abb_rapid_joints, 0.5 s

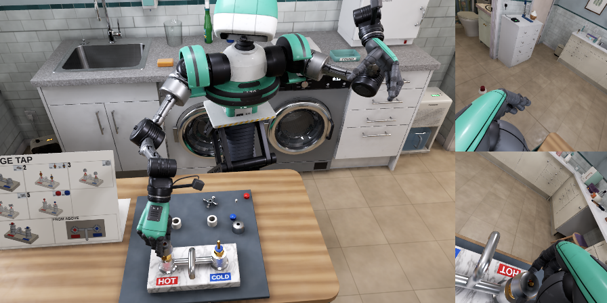R joints 52 44 -23 78 31 -82 32, 622 -428 138, -1 0 -100, 89 -46 -1, 24, tips 15 19 124, 14 70 125, 7 45 63, -10 43 57, -22 42 51. L joints 84 41 -26 107 57 -107 102, 525 191 480, 43 -65 -63, -72 -67 19, 96, tips 15 12 123, 21 -106 124, 4 -106 125, -13 -107 122, -28 -104 102. Torso joints 289. Base. Camera 1210 -414 923, -75 22 -63, 28 96 -1
T_ROB_R: MoveAbsJ [52.4,43.8,-22.8,78.0,30.7,-82.3,32.5], vmax, fine, tool0;
T_ROB_R: g_MoveTo 23.6;
T_ROB_R: Set_thumb [15.2,18.7,124.4];
T_ROB_R: Set_index [14.5,69.7,125.2];
T_ROB_R: Set_middle [6.7,45.0,63.3];
T_ROB_R: Set_ring [-10.0,43.3,56.8];
T_ROB_R: Set_little [-21.8,41.8,51.1];
T_ROB_L: MoveAbsJ [83.9,40.9,-25.7,106.8,56.6,-107.0,102.5], vmax, fine, tool0;
T_ROB_L: g_MoveTo 96.0;
T_ROB_L: Set_thumb [15.0,12.0,123.1];
T_ROB_L: Set_index [21.1,-105.6,124.2];
T_ROB_L: Set_middle [4.0,-106.2,125.3];
T_ROB_L: Set_ring [-12.6,-106.9,121.5];
T_ROB_L: Set_little [-28.1,-104.4,102.2];
Set_torso [289.2];
Set_base [0.0,0.0,0.0];

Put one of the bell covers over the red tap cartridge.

T_ROB_R: MoveAbsJ [51.4,43.7,-22.8,77.4,30.6,-80.9,32.4], vmax, fine, tool0;
T_ROB_R: g_MoveTo 8.6;
T_ROB_R: Set_thumb [15.3,27.6,123.2];
T_ROB_R: Set_index [16.2,61.0,123.5];
T_ROB_R: Set_middle [6.3,45.0,63.1];
T_ROB_R: Set_ring [-10.1,43.4,56.9];
T_ROB_R: Set_little [-21.1,41.0,51.8];
